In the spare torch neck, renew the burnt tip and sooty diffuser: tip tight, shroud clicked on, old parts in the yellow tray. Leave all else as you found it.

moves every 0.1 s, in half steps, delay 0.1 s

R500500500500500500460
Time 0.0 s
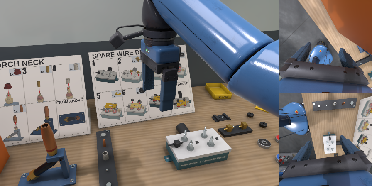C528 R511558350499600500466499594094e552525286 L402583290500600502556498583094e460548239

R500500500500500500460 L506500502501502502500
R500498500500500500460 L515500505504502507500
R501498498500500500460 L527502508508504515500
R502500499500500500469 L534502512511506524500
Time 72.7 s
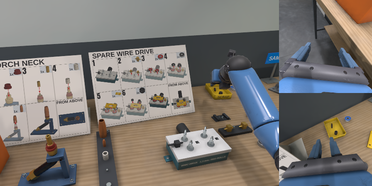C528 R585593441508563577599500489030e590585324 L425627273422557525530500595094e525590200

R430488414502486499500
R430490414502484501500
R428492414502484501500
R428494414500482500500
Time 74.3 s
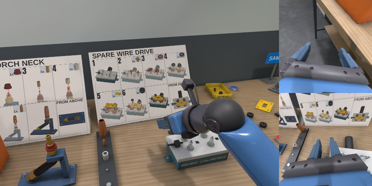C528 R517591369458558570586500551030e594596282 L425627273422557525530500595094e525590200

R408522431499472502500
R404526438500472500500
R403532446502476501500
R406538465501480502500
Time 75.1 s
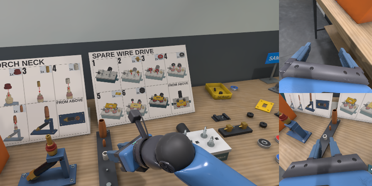C528 R481604352440556556568500573030e586595285 L425627273422557525530500595094e525590200

R487510509
hold
R499502502
hold
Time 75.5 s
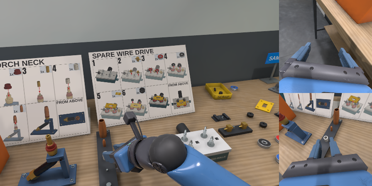C528 R479606354439556556568500573030e584595287 L425627273422557525530500595094e525590200

hold
R494508507
R486516512
R477520520
R474522524501500498500
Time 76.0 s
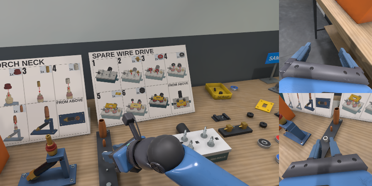C528 R478608355439556556568500573030e582595287 L425627273422557525530500595094e525590200

R477522520
R483516516
R488510511
R491504508
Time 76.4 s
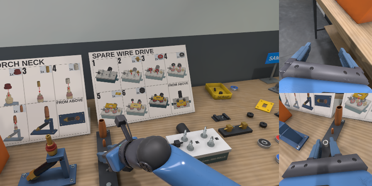C528 R473613360440557556568499573030e578594290 L425627273422557525530500595094e525590200

R497504503
hold
hold
hold
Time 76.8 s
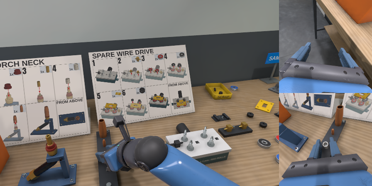C528 R472614361440557556568499573030e577594291 L425627273422557525530500595094e525590200

R500498500500500500483
hold
hold
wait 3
R500494500
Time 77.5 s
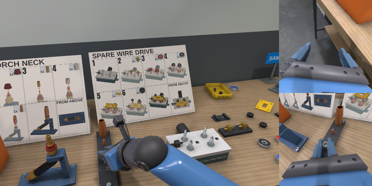C528 R472614361440557556568499573017e577594291 L425627273422557525530500595094e525590200

R500482500500500500494
R500466500
R498452499
R491434495
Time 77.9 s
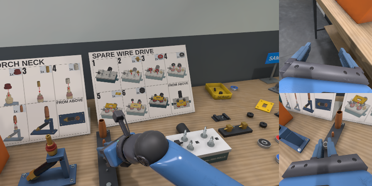C528 R472608361440557556568499573017e576593291 L425627273422557525530500595094e525590200

R478418489500498500500
R465408483498496499500
R455408476498494499500
R446414471500492500500
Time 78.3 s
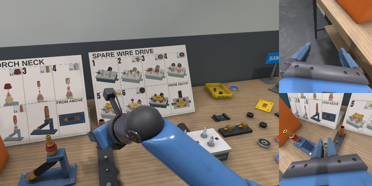C528 R466590358439557555567500575017e569591294 L425627273422557525530500595094e525590200

R440418470500492500500
R435422468500492500500
R431428465500492500500
R431442465500492500500
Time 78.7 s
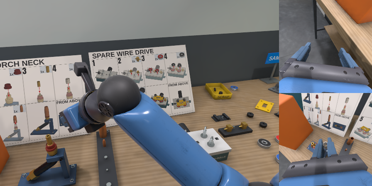C528 R452573351436557551562500578017e554585297 L425627273422557525530500595094e525590200

R435464468500492500500
R453490475500492500500
R478512489
R497520497
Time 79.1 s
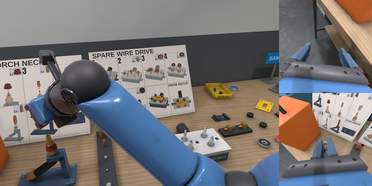C528 R440567345433558547558499582017e543578298 L425627273422557525530500595094e525590200

R502516501
R500510500
hold
hold
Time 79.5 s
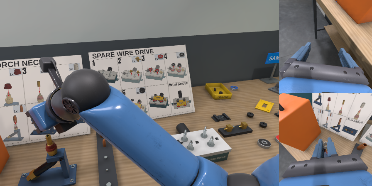C528 R440570345433557547557500582017e544579297 L425627273422557525530500595094e525590200

hold
hold
hold
R502508501501500502500
R502518501
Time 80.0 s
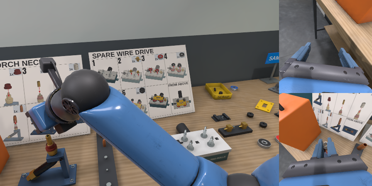C528 R440570345433557547557500582017e544579297 L425627273422557525530500595094e525590200

R502526501501500502500
R502530501
R500532500
R500532500
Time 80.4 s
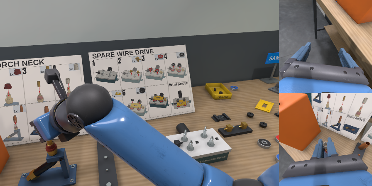C528 R440576345432556548558500582017e547581296 L425627273422557525530500595094e525590200

R501530498
R500534500500500500500
R500522500
R500512500
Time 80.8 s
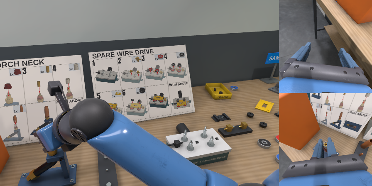C528 R440583345432555548558500582017e550583295 L425627273422557525530500595094e525590200

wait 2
R500500500
hold
R500500500500500500514
R500500500500500500512
hold
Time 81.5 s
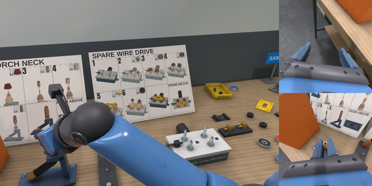C528 R440584345432555548558500582017e550583295 L425627273422557525530500595094e525590200

hold
R502498499
R511492493
R521484487
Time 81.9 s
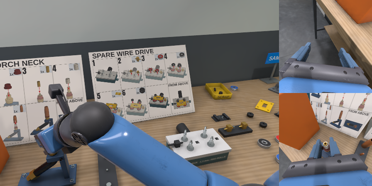C528 R440584345432555548558500582029e550583295 L425627273422557525530500595094e525590200

R539474482495502494500
R553468485491502487500
R557478505487506479500
R555494531483510474500
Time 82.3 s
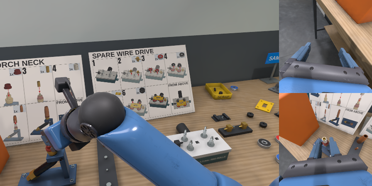C528 R448579342435560547558500581029e552584294 L425627273422557525530500595094e525590200

R547508545479510473500
R539516551477510472500
R531520549477512472500
R528522546479512473500
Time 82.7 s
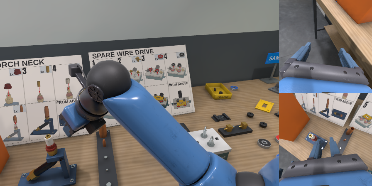C528 R459580352454580539565500576029e546579303 L425627273422557525530500595094e525590200

R526524545479510473500
R523524542476508474500
R521528542476508474500
R521532540476508476500
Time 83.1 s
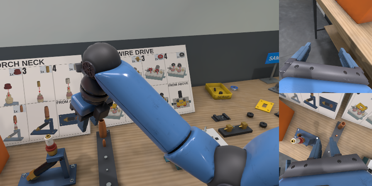C528 R464585360471591529569499572029e541573310 L425627273422557525530500595094e525590200

R521538540476508476500
R520542539476508476500
R515548532477506479500
R511552524480506482500
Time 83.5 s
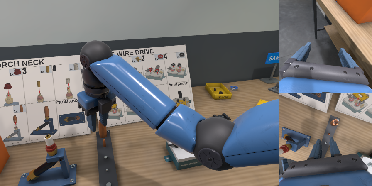C528 R469594369490599512573499568029e537563320 L425627273422557525530500595094e525590200

R507546512487504488500
R503532505493500494500
R502522501
R501512498
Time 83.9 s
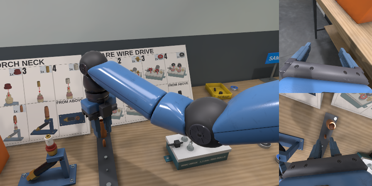C528 R471604372500600501575499566029e534557325 L425627273422557525530500595094e525590200

R501506498
R500502500
hold
hold
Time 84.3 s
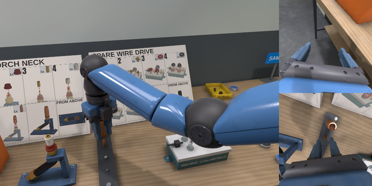C528 R471606372500600501575499566029e535557325 L425627273422557525530500595094e525590200

hold
R500508500
R498520499498502501500
R498530499
R499534502
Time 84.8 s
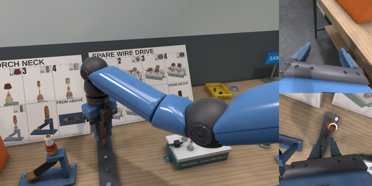C528 R470609372500600500575500566029e535557325 L425627273422557525530500595094e525590200

R499532502
R500524500
R500516500
R500510500
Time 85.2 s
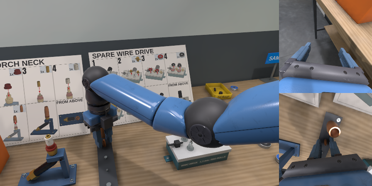C528 R470615373500600500575500566029e535557325 L425627273422557525530500595094e525590200

R500504500
hold
hold
hold
R500500500500498500477
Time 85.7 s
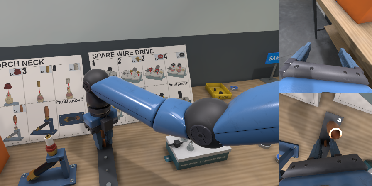C528 R470616372500600500575500566029e535558325 L425627273422557525530500595094e525590200

hold
R500500500500500500500
hold
hold
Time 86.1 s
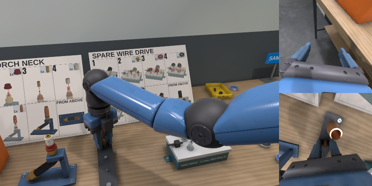C528 R470616373500600500575500566018e535558325 L425627273422557525530500595094e525590200

hold
hold
hold
R501492498
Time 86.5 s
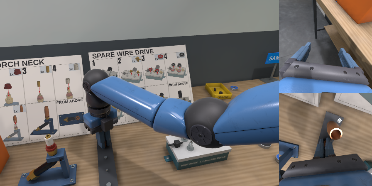C528 R470616373500600500575500566009e535558325 L425627273422557525530500595094e525590200

R501480498
R499462498
R495442494
R487426488500496500500
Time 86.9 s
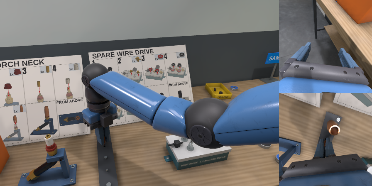C528 R470608372499600500575501566009e534557325 L425627273422557525530500595094e525590200

R476414476500494500500
R465408462500492500500
R459414454498490499500
R452420450498488499500
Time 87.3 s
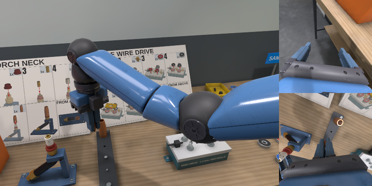C528 R464592366499600500572501570009e530553324 L425627273422557525530500595094e525590200

R449424447500486500500
R446432442500486500500
R441438438500486500500
R443452439500486500500
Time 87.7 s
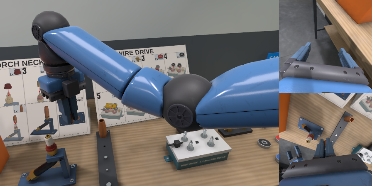C528 R452576354500600499564501577009e522543320 L425627273422557525530500595094e525590200

R448476445500488500500
R462498459499490502500
R482514482
R497522497
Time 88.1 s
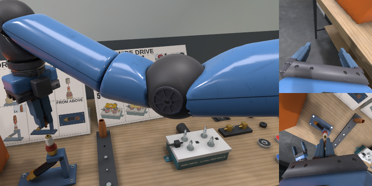C528 R442572344499600500557501582009e515533315 L425627272422557525530500595094e525590200

R501518502
R501510502
hold
hold
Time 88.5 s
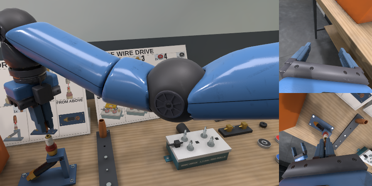C528 R442575344499600499557501582009e515534314 L425627273422557525530500595094e525590200

hold
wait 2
R500504500
R500508500
R500512500
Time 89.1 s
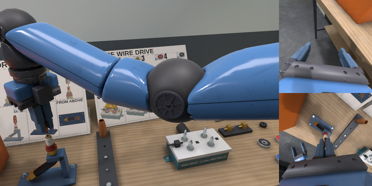C528 R442576344499600499557501582009e515534314 L425627273422557525530500595094e525590200

R500512500
R500512500
R500510500
hold
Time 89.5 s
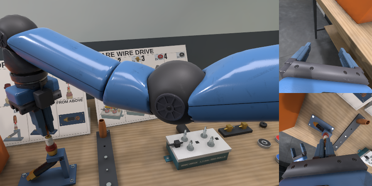C528 R442578344499600499557501582009e515535314 L425627273422557525530500595094e525590200

hold
hold
hold
R501502498498508499500
R501502498498546499500
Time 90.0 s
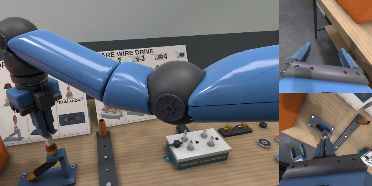C528 R442579344499600500557501582009e515535314 L425627273422557525530500595094e525590200

R501502498498588499500
R501502498498608499500
R499502498498610499500
R499502498498610499500
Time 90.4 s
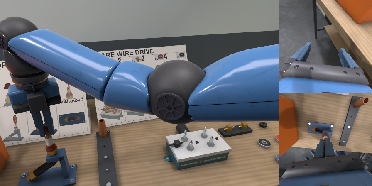C528 R442579344499600499592501540009e515535314 L425627273422557525530500595094e525590200

R499502498498610499500
R497502497498612501500
R497502497498612501500
R497502497498610501500
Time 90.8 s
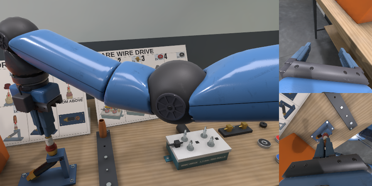C528 R443579344499600499586500449009e515535314 L425626273422557525530500595094e525590200

R496502499498610501500
R494502498498612501500
R494502498498612501500
R494502500498610501500
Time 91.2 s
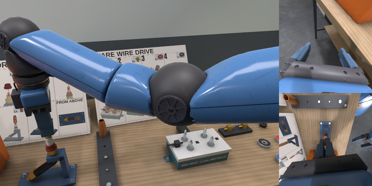C528 R443579344499600499530500405009e516536314 L425626273422557525530500595094e525590200

R494502500498610499500
R494502500500610500500
R494502500499612502500
R495502503499612502500
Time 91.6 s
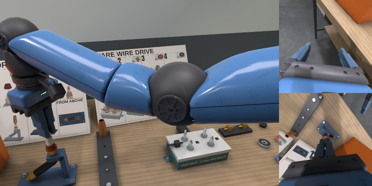C528 R443579344499600500450500413009e515536314 L425626272422557525530500595094e525590200

R495502503498610501500
R495502503498610501500
R495502503499612502500
R497502503500612500500
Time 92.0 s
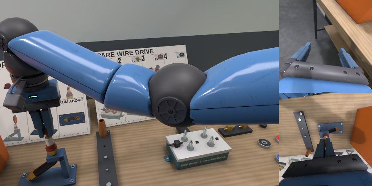C528 R443579343499600500402499479009e515536314 L425626272422557525530500595094e525590200

R497502503498612501500
R497502503498612501500
R499502504500610500500
R499502504500610500500
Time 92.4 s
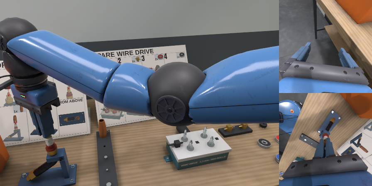C528 R442579343500600500419500559009e515535314 L425627272422557525530500595094e525590200

R499502502500612500500
R499502502498612499500
R499502502498602499500
R500500500500564500500
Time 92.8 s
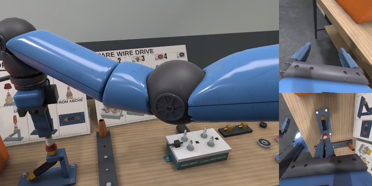C528 R442579344500600500490500599009e515534314 L425627273422557525530500595094e525590200

hold
hold
hold
R500500500500500500514
R500500500500500500509
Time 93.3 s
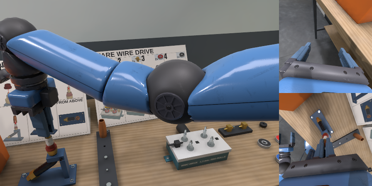C528 R442579344500600500518500598009e515535314 L425627273422557525530500595094e525590200

hold
hold
hold
hold
R502500501499476502500
